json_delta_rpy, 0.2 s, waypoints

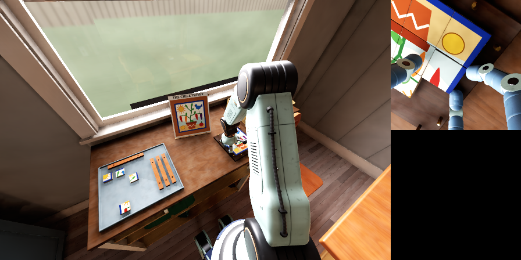R 385 -263 35, 0 -22 -97, -4 97 -22, 50, tips 0 -53 147, 20 11 147, -20 12 147. Base. Camera 45 172 717, 61 -33 -72, -48 -88 0

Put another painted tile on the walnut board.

{"arm": {"position": {"x": -0.2, "y": -0.3, "z": 0.5}, "thumb": {"thumb_x": 0.0, "thumb_y": 0.1, "thumb_z": 0.0}, "index": {"index_x": -1.0, "index_y": 0.1, "index_z": 0.0}, "middle": {"middle_x": 0.1, "middle_y": -0.2, "middle_z": -0.1}}, "base": {"forward": 0.1, "left": 0.0, "turn_left": 0.0}}
